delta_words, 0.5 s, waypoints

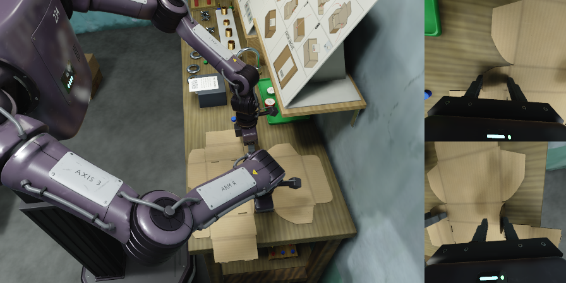R 82 853 473, 9 96 26, 9 25 -96, 34. L 68 896 702, 11 99 -6, 6 -7 -100, 55. Base. Camera 916, -6 77 63, 100 8 0

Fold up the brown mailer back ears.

R left 2 down 25 away 41 tipaway 0 close 9 L right 1 up 27 near 14 tipnear 11 cw 1 tipright 1 close 31 B500500500
